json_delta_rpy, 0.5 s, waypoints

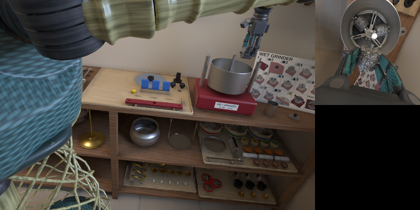R 953 -333 323, 9 1 -100, 83 55 8, 55. Base. Camera -118 -574 581, 69 49 -54, 63 -77 10

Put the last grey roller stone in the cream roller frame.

{"arm": {"position": {"x": 1.9, "y": -1.4, "z": -99.8}, "rotation": {"roll": -0.1, "pitch": -0.4, "yaw": 0.1}, "grip": 0.40}}
